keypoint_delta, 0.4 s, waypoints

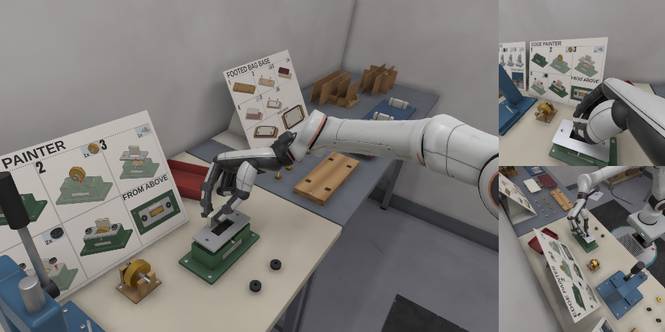R -36 533 626, -37 77 -52, -82 -1 57, 6, tips 21 50 176, 34 78 178, 8 78 178, -14 59 81, -31 59 74. Camera 643, 4 54 84, 100 -8 0

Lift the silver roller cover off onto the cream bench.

R531481511495501503505501496t503525491i497486494m499488494r500502498l500500499
